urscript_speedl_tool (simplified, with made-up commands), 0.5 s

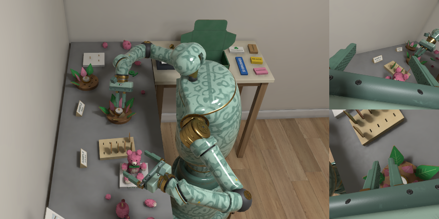R -139 1236 1308, -1 83 -56, -99 8 13, 18. L -31 1071 821, -79 8 61, 61 -5 79, 110. Base. Camera 1363, 5 69 72, 100 -7 0

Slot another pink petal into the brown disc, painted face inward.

right: speedl(in_tool([0.140, -0.102, 0.135, 0.20, -0.05, -0.51]), a=5)
right: rq_move(213)
left: speedl(in_tool([0.000, 0.000, 0.000, 0.00, 0.00, 0.00]), a=5)
left: rq_move(0)
set_base([0.000, 0.000, 0.000])
